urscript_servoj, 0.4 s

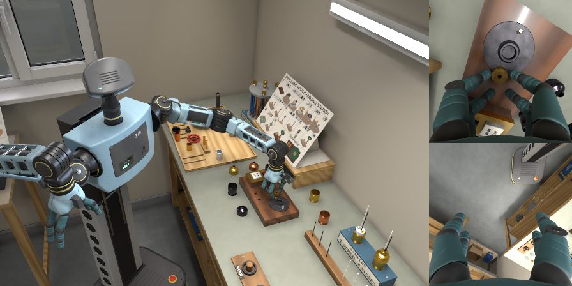R joints 37 135 -9 116 -42 102 102, 271 -389 425, 0 0 -100, 0 100 0, 112, tips 19 -66 131, 19 66 131, -19 66 131, -19 -66 131. L joints 61 46 -61 67 -111 89 -90, 560 356 70, 1 0 -100, -28 -96 0, 29, tips 19 22 131, 19 -23 131, -19 -16 130, -19 16 129. Torso joints 765. Base. Camera 920 -759 1175, -41 69 -59, 86 51 0
servoj([0.6440, 2.3517, -0.1574, 2.0218, -0.7329, 1.7804, 1.7867]) # right
rq_move(0) # right
set_thumb([0.019, -0.066, 0.131]) # right
set_index([0.019, 0.066, 0.131]) # right
set_middle([-0.019, 0.066, 0.131]) # right
set_ring([-0.019, -0.066, 0.131]) # right
servoj([1.0675, 0.8053, -1.0602, 1.1755, -1.9331, 1.5490, -1.5700]) # left
rq_move(189) # left
set_thumb([0.019, 0.022, 0.131]) # left
set_index([0.019, -0.023, 0.131]) # left
set_middle([-0.019, -0.016, 0.130]) # left
set_ring([-0.019, 0.016, 0.129]) # left
set_torso([0.765])
set_base([0.000, 0.000, 0.0000])

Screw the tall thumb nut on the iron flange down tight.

servoj([1.0396, 0.7452, -0.9903, 1.1644, -1.9958, 1.5898, -0.5115]) # left
rq_move(192) # left
set_index([0.019, -0.022, 0.131]) # left
set_middle([-0.019, -0.022, 0.131]) # left
set_ring([-0.019, 0.022, 0.131]) # left
set_base([0.000, 0.000, 0.0001])
